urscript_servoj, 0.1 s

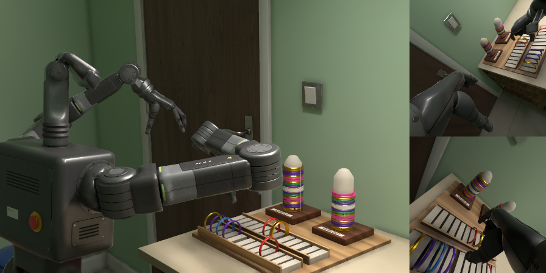R joints 105 43 -91 112 -124 96 -99, 532 -208 148, 1 -17 -98, 95 -30 6, 52, tips 15 1 124, 15 92 125, 6 43 74, -10 40 66, -21 39 59. L joints 105 39 -66 84 92 -83 4, 565 155 295, 0 0 -100, -73 68 0, 96, tips 15 12 123, 21 -106 124, 4 -106 125, -13 -107 122, -28 -104 102. Torso joints 215. Base. Camera -743 -1186 691, 73 65 -22, 66 -75 -3
servoj([1.8340, 0.7459, -1.5967, 1.9469, -2.1709, 1.6818, -1.7332]) # right
rq_move(118) # right
set_thumb([0.015, 0.001, 0.124]) # right
set_index([0.015, 0.092, 0.125]) # right
set_middle([0.006, 0.043, 0.074]) # right
set_ring([-0.010, 0.040, 0.066]) # right
set_little([-0.021, 0.039, 0.059]) # right
servoj([1.8398, 0.6851, -1.1480, 1.4673, 1.5971, -1.4474, 0.0721]) # left
rq_move(0) # left
set_thumb([0.015, 0.012, 0.123]) # left
set_index([0.021, -0.106, 0.124]) # left
set_middle([0.004, -0.106, 0.125]) # left
set_ring([-0.013, -0.107, 0.122]) # left
set_little([-0.028, -0.104, 0.102]) # left
set_torso([0.215])
set_base([0.000, 0.000, 0.0000])

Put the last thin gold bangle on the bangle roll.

servoj([1.8908, 0.5087, -1.6872, 1.8795, -2.0995, 1.8159, -1.6923]) # right
rq_move(117) # right
set_middle([0.006, 0.044, 0.073]) # right
set_ring([-0.010, 0.041, 0.065]) # right
set_little([-0.021, 0.039, 0.060]) # right
servoj([1.8398, 0.6864, -1.1472, 1.4689, 1.5977, -1.4473, 0.0727]) # left
set_base([0.000, 0.000, 0.0003])
